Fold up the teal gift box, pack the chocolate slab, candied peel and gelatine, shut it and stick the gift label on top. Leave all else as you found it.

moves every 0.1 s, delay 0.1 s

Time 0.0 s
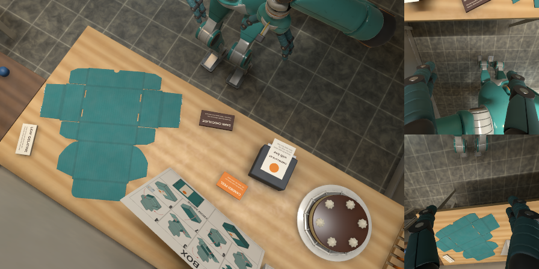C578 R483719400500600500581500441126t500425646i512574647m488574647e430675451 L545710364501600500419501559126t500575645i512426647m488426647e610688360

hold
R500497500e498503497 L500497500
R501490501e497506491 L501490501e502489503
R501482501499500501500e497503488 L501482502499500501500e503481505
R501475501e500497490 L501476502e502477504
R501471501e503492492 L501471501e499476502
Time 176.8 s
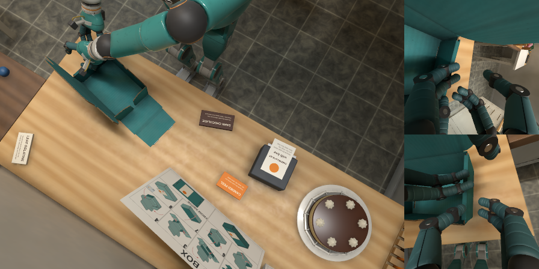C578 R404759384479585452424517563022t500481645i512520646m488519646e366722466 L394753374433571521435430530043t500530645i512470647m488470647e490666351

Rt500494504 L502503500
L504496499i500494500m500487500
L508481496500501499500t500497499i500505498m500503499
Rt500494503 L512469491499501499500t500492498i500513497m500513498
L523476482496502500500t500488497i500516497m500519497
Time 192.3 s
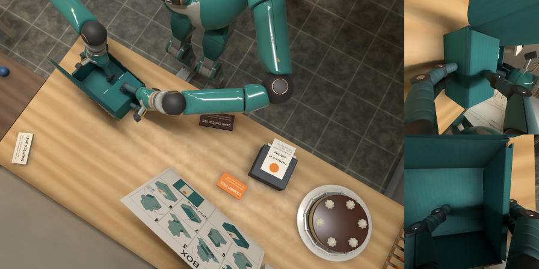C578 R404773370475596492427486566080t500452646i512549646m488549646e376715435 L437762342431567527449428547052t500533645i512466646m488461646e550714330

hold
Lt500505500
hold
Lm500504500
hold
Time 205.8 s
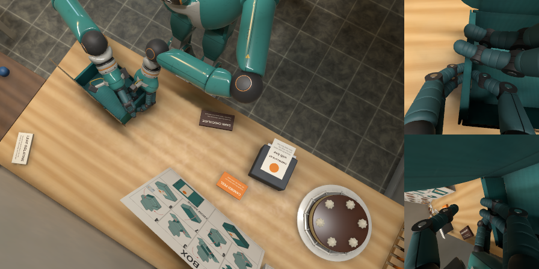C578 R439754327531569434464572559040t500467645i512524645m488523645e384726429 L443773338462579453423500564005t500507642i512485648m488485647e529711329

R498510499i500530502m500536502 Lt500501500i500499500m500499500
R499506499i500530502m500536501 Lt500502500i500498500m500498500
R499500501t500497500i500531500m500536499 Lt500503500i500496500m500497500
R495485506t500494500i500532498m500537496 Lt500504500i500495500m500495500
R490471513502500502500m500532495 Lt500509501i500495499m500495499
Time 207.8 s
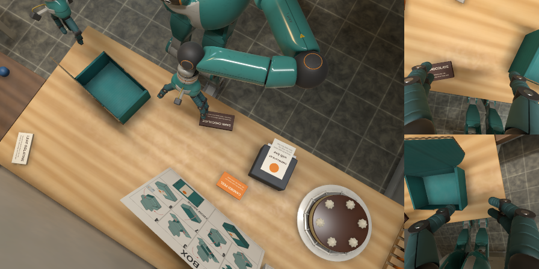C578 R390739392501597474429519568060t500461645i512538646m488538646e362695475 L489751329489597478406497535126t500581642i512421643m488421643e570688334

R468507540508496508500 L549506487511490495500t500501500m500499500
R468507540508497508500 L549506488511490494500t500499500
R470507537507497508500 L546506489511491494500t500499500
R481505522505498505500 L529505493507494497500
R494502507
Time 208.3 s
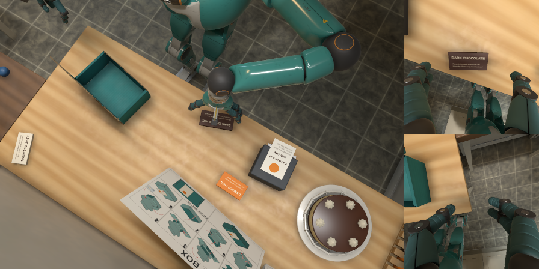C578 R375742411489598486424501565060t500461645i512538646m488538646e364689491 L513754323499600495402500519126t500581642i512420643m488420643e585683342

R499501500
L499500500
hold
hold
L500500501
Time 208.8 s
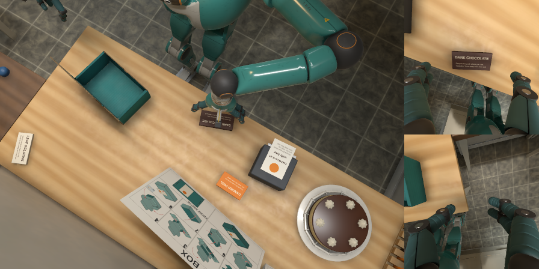C578 R375742411489598487424500565060t500461645i512538646m488538646e364690491 L513754323499600495402500519126t500581642i512420643m488420643e585683342

L500500501
hold
R501500500
hold
L500500500
L500509500
L500527501
L500540502
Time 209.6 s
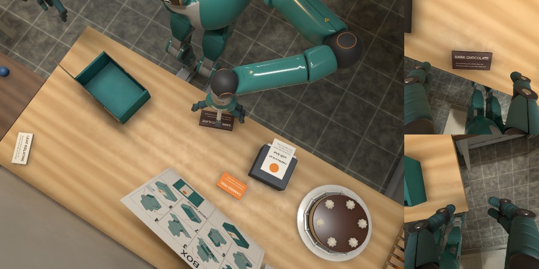C578 R375742411489598487424500565060t500461645i512538646m488538646e364690491 L513756323499600495402500519126t500581642i512420643m488420643e585685342

L500540502500499500500e494514494
L500535501
L500530500
L500522500
L500511500
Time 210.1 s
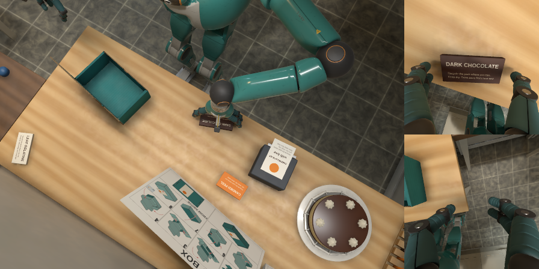C578 R375742411489598487424500565060t500461645i512538646m488538646e364690491 L513776324499600496402500518126t500581642i512420643m488420643e582692339

hold
hold
hold
L501498500t500492504i500508504m500508504
L501496500t500488504i500512504m500512504
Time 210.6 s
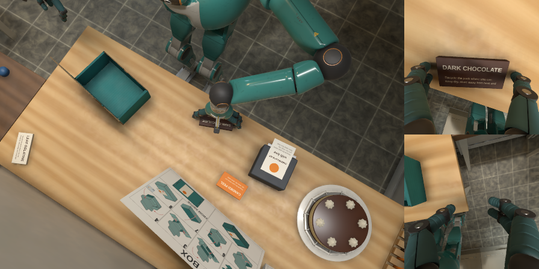C578 R375742411489598487424500565060t500461645i512538646m488538646e364690491 L513777324500600495402501518126t500580643i512421644m488420643e582693339

L500496500t500489503i500512503m500512503
Lt500493501i500511501m500510502
Li500512500m500513501
Lt500498500m500511500
Lt500506500i500500501m500501501
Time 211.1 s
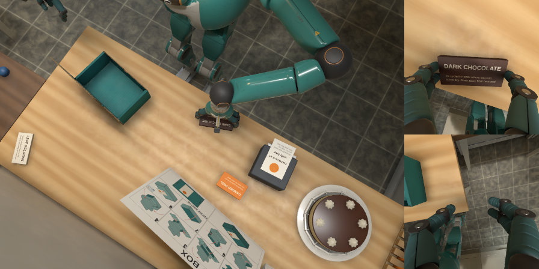C578 R375742411489598487424500565060t500461645i512538646m488538646e364690491 L513775324500600495402500518117t500571645i512437646m488436646e583692339

L500501500500500500500t500498502i500502501m500500501
Lt500490504i500505502m500503502
L500499500t500484504i500514501m500514501
L501487500i500514501m500515501
L500473500t500488503i500515501
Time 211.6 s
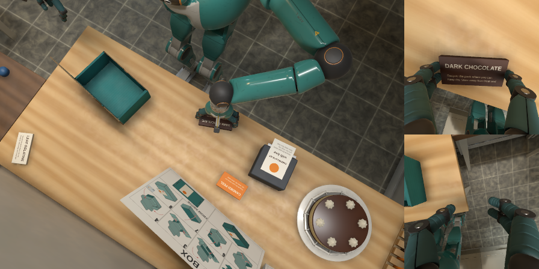C578 R375742411489598487424500565060t500461645i512538646m488538646e364690491 L513772324500600495402501518115t500571646i512439647m488439647e583691340

L498460500i500512501m500511501
L494454500t500485504
L479461498i500510501m500509501
L464473497
L454484497e459506477
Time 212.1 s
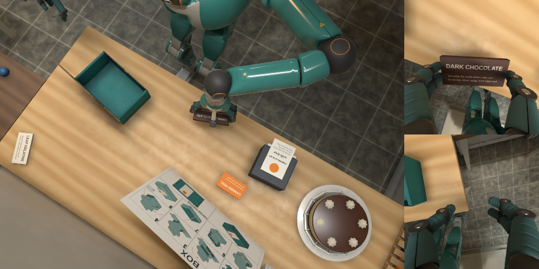C578 R375742411489598487424500565060t500461645i512538646m488538646e364690491 L505754323499600495402500518115t500572646i512439647m488439647e578686338

L450491497e454507478
L448494497e451508481
L448494497
R500501500 L449495499
L449497502500501500500
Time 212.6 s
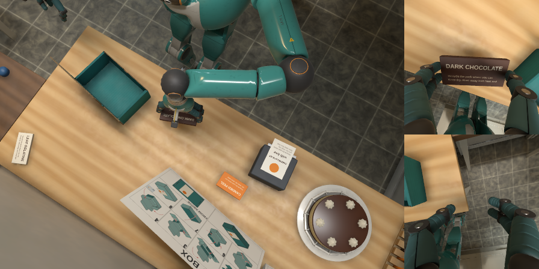C578 R375742411489598487424500565060t500461645i512538646m488538646e364690491 L477750322500600496402501518115t500571646i512439647m488439647e551690329

L451497509500505500500
L453499517500510501500
L456502525499514501500
L459503530499516501500
L460504532500516500500
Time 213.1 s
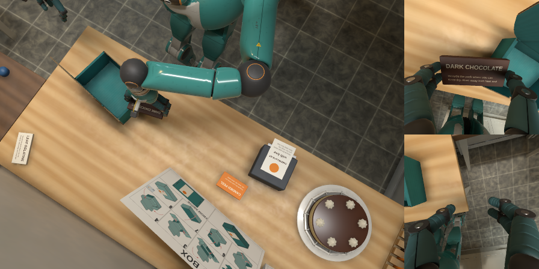C578 R375742411489598487424500565060t500461645i512538646m488538646e364690491 L452750333499600495407501537115t500571646i512439647m488439647e527693329

L460503532500515500500
L460504533500515501500
L461504533500516501500
L461504533500516501500
L463503530500515501500
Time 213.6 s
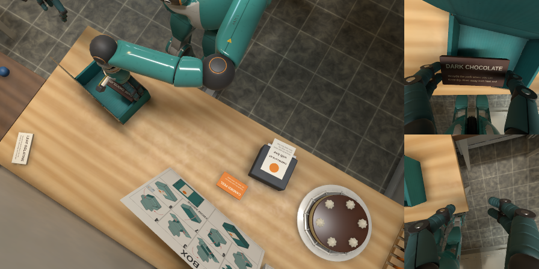C578 R375742411489598487424500565060t500461645i512538646m488538646e364690491 L428752353497600496424500565115t500571646i512439647m488439647e504695336

L477502519500509500500
Lt500486504i500512502m500511502
L500499500
L501499499500500501500
L500503500
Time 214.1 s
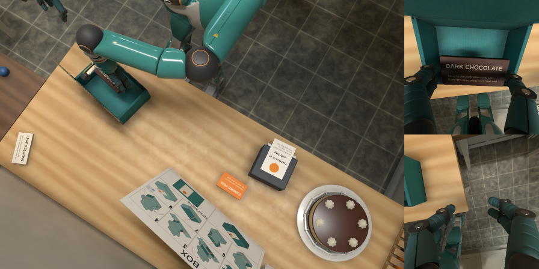C578 R375742411489598487424500565060t500461645i512538646m488538646e364690491 L425753356497600496427500569115t500572646i512439647m488439647e498695339

L501520499
L501537499
L502542499
L501537499
L501529500
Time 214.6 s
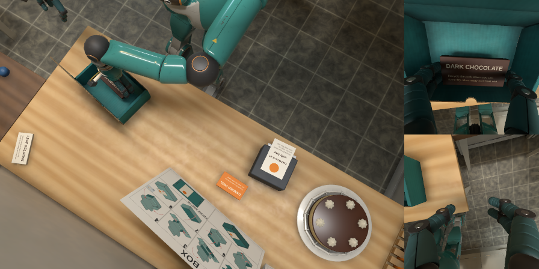C578 R375742411489598487424500565060t500461645i512538646m488538646e364690491 L425769355497600497427500569115t500572646i512439647m488439647e499704339

L500521501t500490503i500509501m500508501
L500511500t500497501i500503500m500503500
Lt500501500i500499500m500499500
Lt500502500i500498500m500498500
Lt500503500i500496500m500496500
Lt500503499i500496500m500495500
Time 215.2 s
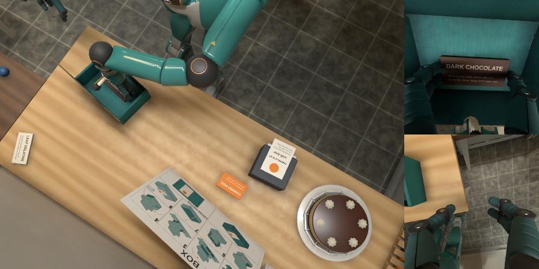C578 R375742411489598487424500565060t500461645i512538646m488538646e364690491 L425775356497600496427500569121t500575646i512437647m488437647e499707340

Lt500508496i500487498m500484498
Lt500504498m500484498
Lt500501500i500491499m500486497
Lt500498501m500496499
Lm500502500
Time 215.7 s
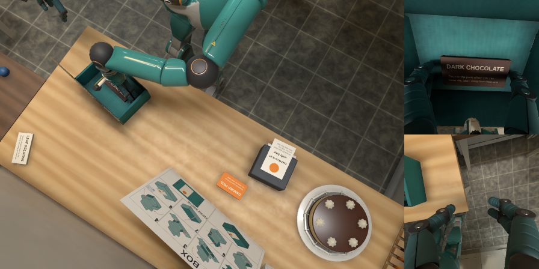C578 R375742411489598487424500565060t500461645i512538646m488538646e364690491 L425775356497600496427500569126t500579644i512423645m488420644e499707340

Lt500499500
hold
Lm500501500
R501500499t500504500i500496500m500496500 L500496500
R505501494t500512500i500488500m500488500 L500477500
R509502487i500488500m500488500 L501456499t500495501i500506501m500503502
R511502484501501500500t500512500i500488500m500488500 L504448497t500493501m500509502
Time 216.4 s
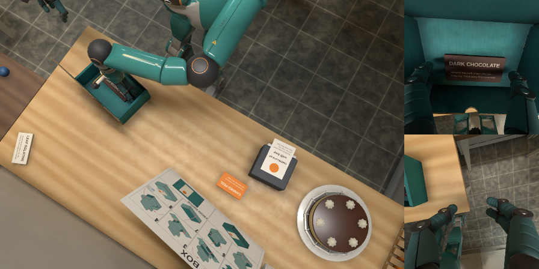C578 R377743408489598486424500565043t500470645i512530647m488530647e363691487 L425765355496600496427500569126t500577644i512425646m488423645e499702339

R511502484t500503500i500497500m500498500e498505477 L509452493m500504502
R511502484501501499500t500514496i500490497m500490497 L522468482t500495500i500504500m500505500
R511502485t500502500i500498500m500498500 L536486471t500498501i500502501m500501501
R512503484501500499500t500512497i500490498m500490498 L543496465t500494503i500506502m500506502
R512502484501500499500t500497502i500500501m500500501 L543497465t500499501i500502501m500501501
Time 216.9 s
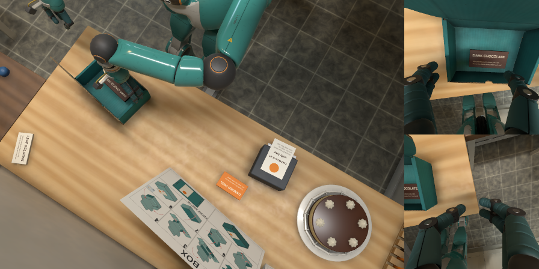C578 R383744400490599489425500566024t500480644i512521646m488521646e362695475 L439750344496600496427500569121t500569646i512432647m488431647e515694332

R511502485t500507498i500495499m500495499 L543497466t500494501i500505501m500505501
R511502485501501500500t500495502i500502501m500502501 L542497466t500490501i500508501m500508501
R511502484i500502501m500502501 L542498465t500488502i500509502m500509502
R511502484501501499500 L542499465t500503499i500497499m500497499
R511502484 L542499465500499500500t500510498i500492498m500494498
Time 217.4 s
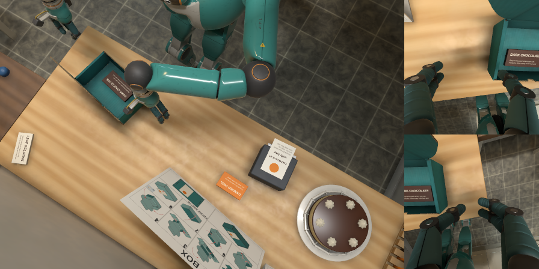C578 R389745391491599491426500567024t500479645i512520646m488520646e363698463 L462749325497600497427500569102t500559648i512440649m488439649e539693328

R511502485501501499500 L541500464499498500500
R511502485 L541502463499497499500t500505498e534494503
R511502484 L541504462500496499500e531495504
R512503484501500499500 L540504462500497500500e528497505
R512501484501501499500 L540502463500497500500
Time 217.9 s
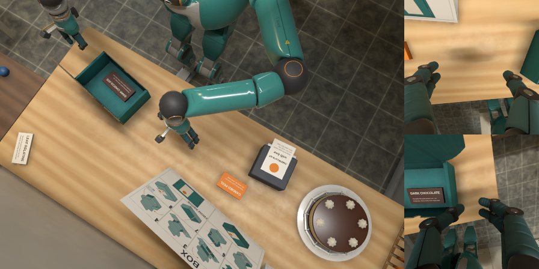C578 R395746382493599492426500568025t500478645i512521646m488521646e366700452 L484750304497600496424500565119t500568645i512432647m488433647e557691329

R511503485 L541503463500497500500
R511505485 L540504463499497500500
R511506485 L540504463499497500500
R510507486 L540503463500497500500
R510509487 L540504463500496499500
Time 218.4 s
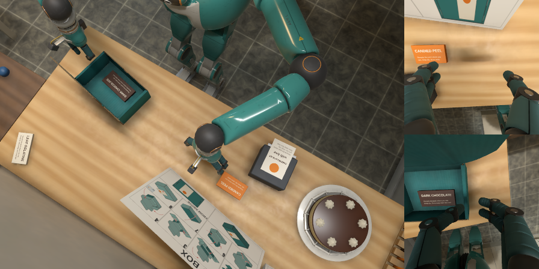C578 R401749374493600493427500568026t500478645i512521646m488521646e369702442 L506752284497600497420499560119t500569645i512432647m488432647e567691332

R510510487500500499500 L540504462499496499500
R510511487 L541504463499497500500
R509510488 L538503466499497500500
R506506492 L523502479
L507501493
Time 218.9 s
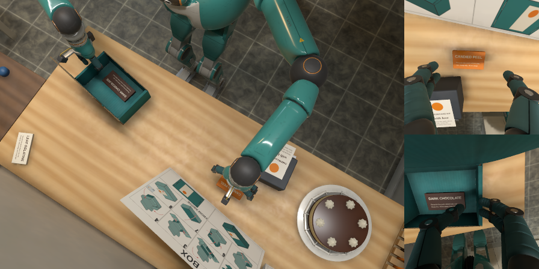C578 R405754368494600493427500568026t500478645i512521646m488521646e373705436 L525754266497600496417499556119t500569645i512432647m488432647e566693332

hold
hold
hold
hold
L500500499
hold
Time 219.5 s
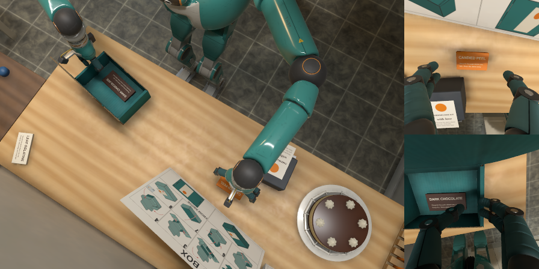C578 R405754368494600493427500568026t500478645i512521646m488521646e373705436 L525754266497600496417500556119t500569645i512432647m488432647e566693332

hold
L499500500
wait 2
R501507502 L500521501
R503513503500501500500 L500540502
R503513502 L500544502501499500500
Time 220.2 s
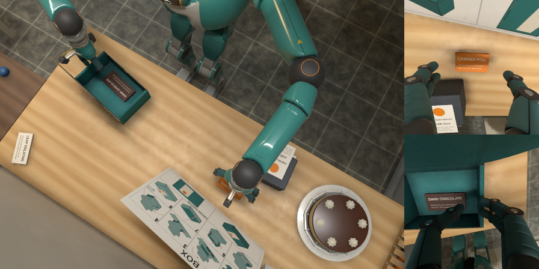C578 R406757368494600493427500569025t500478645i512521646m488520646e373707437 L525763266498600496417500556119t500569645i512432647m488432647e566697331

R501507500500500500500 L500535500500499500500
R501510500 L500531500
R501512500m500501502 L500525500
R501514500 L499514500
R501516500m500502504
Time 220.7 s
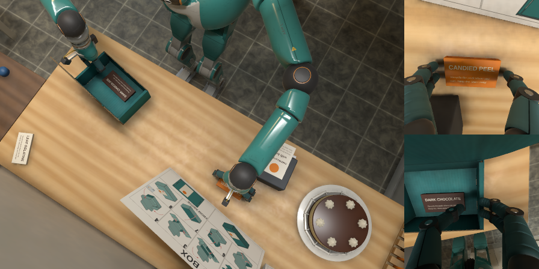C578 R405758369493600493427499569025t500478645i512520646m488520644e373707436 L525776267498600495417501555120t500569645i512432647m488431646e564703331

hold
Ri500502502
Ri500503502m500504506
Rm500505506 Lm500503501
Ri500504502m500506506 Lt500495501i500504500m500506501
R502512499m500506506 L500502499t500487501i500512500m500513501
R502510499i500505502m500507506 L500500499
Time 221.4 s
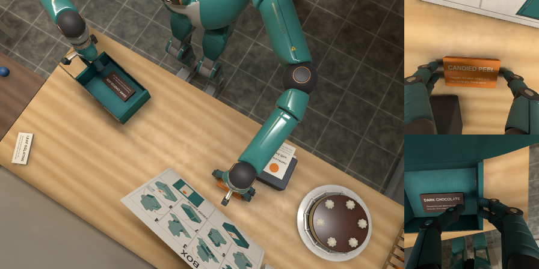C578 R405758369493600494427499569024t500478645i512519646m488519644e373707436 L525776267498600496417501555119t500569645i512434647m488431646e564703331

R502508499i500505502m500507506 Li500512500m500514501
R502506500m500507506 Lt500492500i500512500m500514501
R501504500m500507505 L500501499t500494500i500511500m500514501
R501503501i500498499m500507504 Lt500494500i500505500m500514501
R500501501m500507503 Lt500503501i500501500m500503501
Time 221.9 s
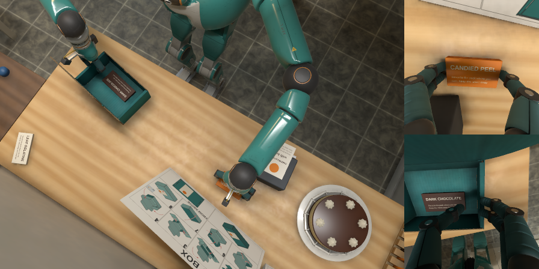C578 R406757368493600494427499568027t500478645i512524648m488520648e373706436 L525776266498600496417501555095t500558645i512449647m488443646e565703331

R499498502t500497500i500500499m500509502 Lt500497501i500505500m500505501
R493486511500502500500t500489500i500509499m500519500 Lt500491502i500510501m500507502
R484475521500504500500t500483500i500516500m500524498 Lt500489501i500510500m500511501
R474479530500506499500m500512497 Lt500486501i500514500m500515501
R465489536500507499500i500509500m500502497 L499500501t500487500i500516499
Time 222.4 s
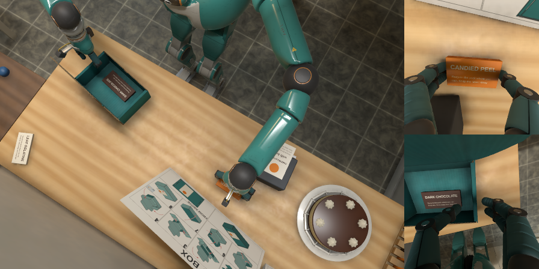C578 R402749375493600493430500571053t500466646i512532647m488540649e368702445 L525775266498600495417501555091t500557646i512449647m488448647e565702331

R461494539501508499500 L499487501t500486500i500517499m500511500
R460495538501508499500t500495500i500505500m500501499 L499471501m500510500
R458495532501509500500t500487500i500513500m500511500 L498457502i500515500m500508500
R455495523502511499500t500480500i500520500m500519500 L494453507
R453496505502514499500t500484500 L480464518e503480502
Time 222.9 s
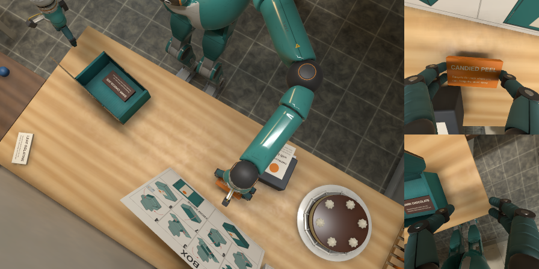C578 R380745394493600495442500582074t500454646i512544647m488545647e362697469 L524761267497600495417500555090t500557646i512451646m488450647e567695332

R454497488501517499500 L467479529
R454497477500519500500 L461491535
R454497471500520500500 L459496536
R453497469500520500500 L458497537
R457498470501518500500 L459497538
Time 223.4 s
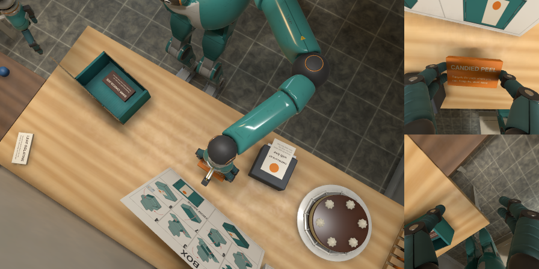C578 R354743386495600498473500596099t500441646i512558647m488558647e364696458 L505752284498600495417501555090t500557646i512451647m488450647e566691332

R473499481500511500500 L459498538
R491500493 L459498537
L459497538
R501500500500500501500 L459496538501500500500e473499494
L458498537e470499495
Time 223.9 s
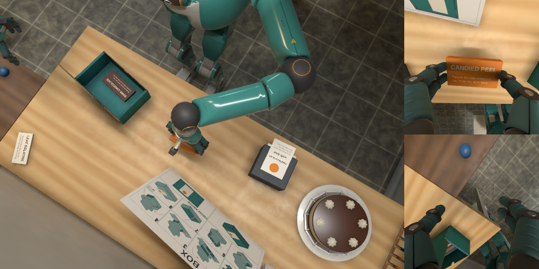C578 R345742381495600499486500599100t500441646i512558647m488558647e366696452 L481750307498600495416501555090t500557646i512451647m488450647e555691329

L458498537e467500495
L458499537501501500500
L459501537501502500500
L458501536501504501500
L457503535501505501500
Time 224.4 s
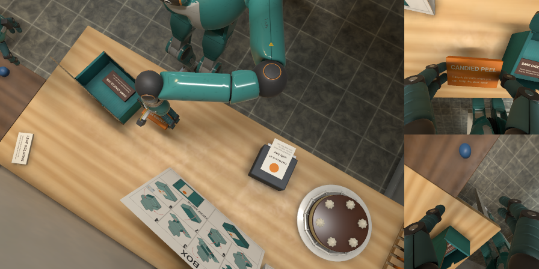C578 R345742380495600499486500599100t500441646i512558647m488558647e366696452 L461749325498600496418501557090t500557646i512451647m488450647e535692328

L457505535500505500500
L457504535500505500500
L457504535500505500500
L457504535500505500500
L457505535500505501500
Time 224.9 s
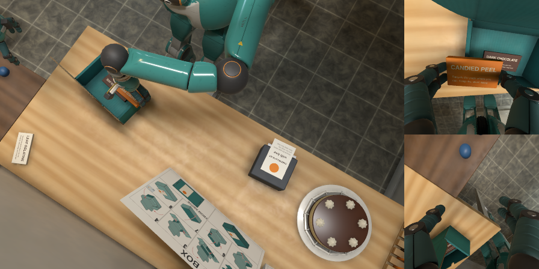C578 R345742380495600500486500599100t500441646i512558647m488558647e366696452 L437751345498600496424501564090t500557646i512451647m488450647e510694333

L460504533500505501500
L476503520
L492501507
hold
hold
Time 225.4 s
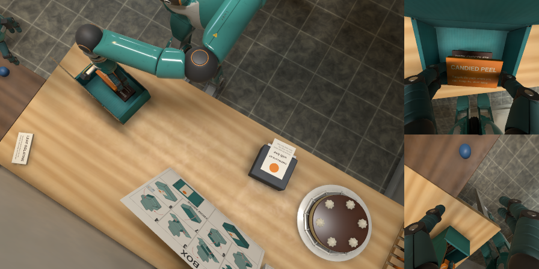C578 R345742381495600500486500599100t500441646i512558647m488558647e366696452 L424753356497600496427500568090t500557646i512451647m488450647e498695339

hold
hold
R499501500
hold
hold
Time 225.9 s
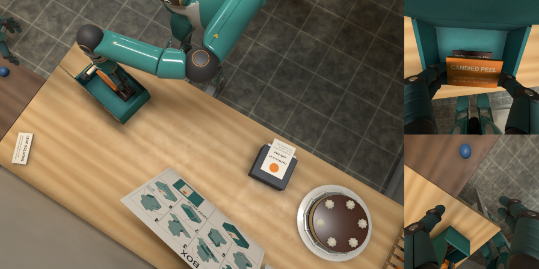C578 R345742380495600500486500599100t500441646i512558647m488558647e366696452 L424753356497600496427500568090t500557646i512451647m488450647e498695339

hold
L500518500
L501535500
L501538500
L500530500
L500525500
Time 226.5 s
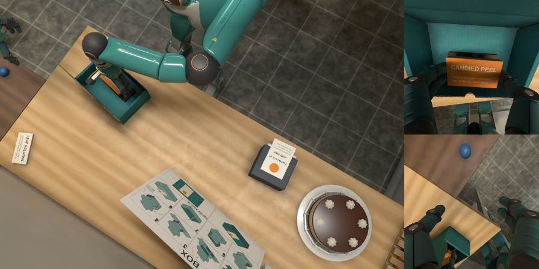C578 R345742380495600500486500599100t500441646i512558647m488558647e366696452 L425766356497600496427500568090t500557646i512451647m488450647e498703339

L500519500t500489501i500511500m500506500
L500510500t500496500i500504500m500502500
L500503500t500501500i500499500m500499500
Lt500502500i500498500m500498500
Lt500503500i500497500m500497500
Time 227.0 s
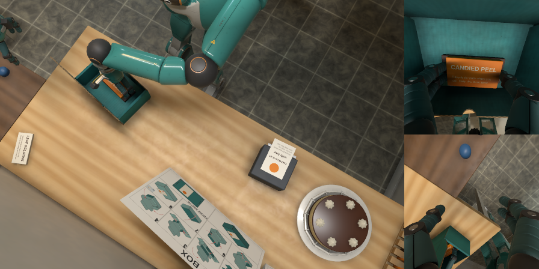C578 R345742381495600500486500599100t500441646i512558647m488558647e366696452 L424772356497600496427501568093t500559646i512449647m488449646e498705340

Lt500504500i500496500m500495501
Lt500510499i500487500m500485500
Lt500506500m500482500
Lm500482499
Lm500495499
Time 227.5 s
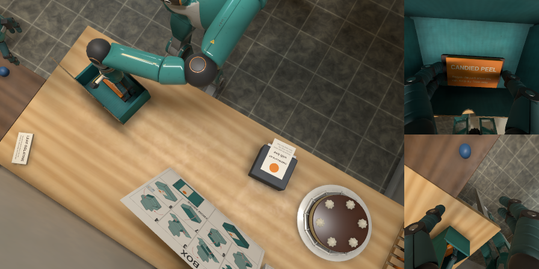C578 R345742381495600500486500599100t500441646i512558647m488558647e366696452 L425773356497600496427501568115t500567645i512437647m488434647e498706340

Lt500499500m500502500
Li500499500m500505500
L500496500
L500478500
L501458499
